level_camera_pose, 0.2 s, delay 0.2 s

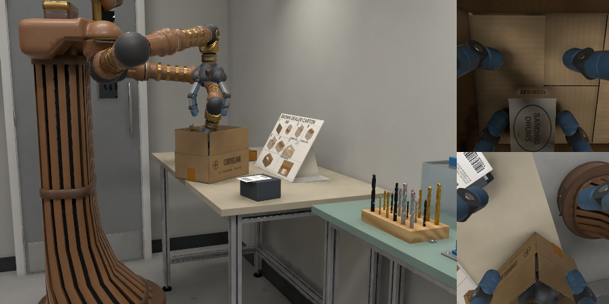R -72 139 1853, 0 100 0, -71 0 70, 132, tips 0 -76 179, 75 0 179, 0 76 179, -75 0 179. L -113 409 2156, -20 97 16, -9 -18 98, 95, tips 0 57 179, 56 0 179, 0 -58 179, -58 0 179. Base. Camera 467, 0 16 99, 100 0 0
R482535713500600500429500570132t500500500i500500500m500500500r500500500 L472602789480597516491482598095t500500500i500500500m500500500r500500500 B500500500

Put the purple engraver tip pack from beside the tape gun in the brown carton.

Rr499500500 L472590789480597516491482598098t500501500i502500500m500499500r499500500
